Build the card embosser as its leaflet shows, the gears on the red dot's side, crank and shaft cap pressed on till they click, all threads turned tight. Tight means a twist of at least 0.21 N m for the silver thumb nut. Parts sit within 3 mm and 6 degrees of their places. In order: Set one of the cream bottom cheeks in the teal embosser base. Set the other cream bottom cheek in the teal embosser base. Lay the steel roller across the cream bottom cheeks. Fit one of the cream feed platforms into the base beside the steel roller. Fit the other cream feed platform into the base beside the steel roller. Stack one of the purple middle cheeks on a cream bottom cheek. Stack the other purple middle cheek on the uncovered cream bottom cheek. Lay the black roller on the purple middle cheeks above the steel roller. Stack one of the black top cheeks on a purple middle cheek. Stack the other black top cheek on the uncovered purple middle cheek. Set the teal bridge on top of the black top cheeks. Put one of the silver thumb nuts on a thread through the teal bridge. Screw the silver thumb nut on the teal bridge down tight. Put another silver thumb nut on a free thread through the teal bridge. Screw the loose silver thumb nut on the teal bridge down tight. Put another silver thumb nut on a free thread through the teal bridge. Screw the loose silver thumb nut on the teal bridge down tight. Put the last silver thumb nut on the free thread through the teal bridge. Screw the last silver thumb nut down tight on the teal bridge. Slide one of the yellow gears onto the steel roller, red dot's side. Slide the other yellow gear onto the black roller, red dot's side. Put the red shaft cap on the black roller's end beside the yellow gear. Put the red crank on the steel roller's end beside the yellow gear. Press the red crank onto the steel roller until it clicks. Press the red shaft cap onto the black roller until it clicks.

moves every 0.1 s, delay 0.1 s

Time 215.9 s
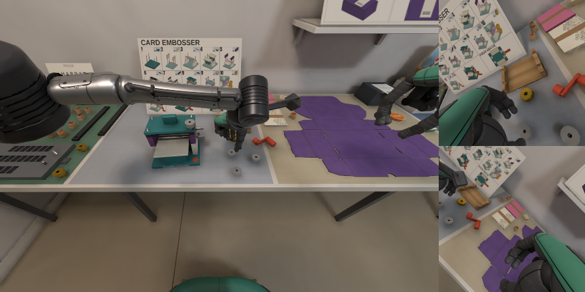C546 R583540305500600500481500598024t515527625i523566626m506567626r490541566l479539559e625527214 L510576331500600499525499403040t515481624i523425625m506426625r490460566l479461560e432518293 E500532

L500524499
L500515499
hold
L500500500
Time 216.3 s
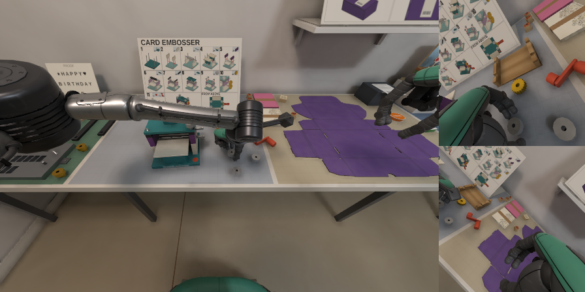C546 R583540305500600500481500598024t515527625i523566626m506567626r490541566l479539559e625527214 L509587330500600499525499403040t515481624i523425625m506426625r490460566l479461560e432523294 E500532

hold
Lt500498500i500502500m500502500
Lt500495500i500504500m500505500
hold
Li500504500m500505500
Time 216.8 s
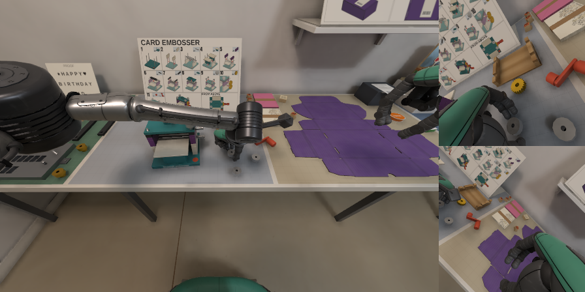C546 R583540305500600500481500598024t515527625i523566626m506567626r490541566l479539559e625527214 L509588331500600499525499403037t515479624i523427625m506428625r490460566l479461560e432523294 E500532

Lt499497500i500504500m500505500
Lt499497500m500505500
Lt500497500i500504500m500505500
Lt500496500i500504500m500505500
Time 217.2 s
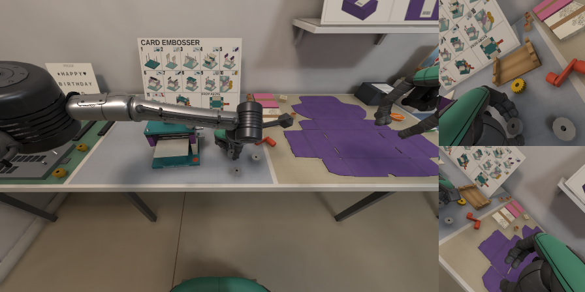C546 R583540305500600500481500598024t515527625i523566626m506567626r490541566l479539559e625527214 L509587331500600499525499403027t515475624i523432625m506434625r490460566l479461560e432523294 E500532

Lt500501500i500504500m501500500
Li500504500m500499500
Li500504501
Li500504500
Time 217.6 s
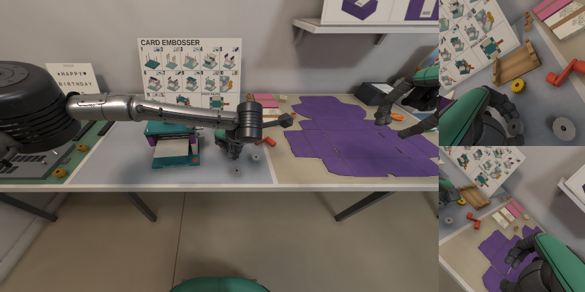C546 R583540305500600500481500598024t515527625i523566626m506567626r490541566l479539559e625527214 L509587331500600499525499403024t515475624i524436625m507435626r490460566l479461560e432523294 E500532

Lt501493499i500501499m500504499r500500499
Lt501485497i499503498m500507498r500500497l500500498
Lt502480495i499506498m500509497
Lt501486496m500506497r500500497l501500497
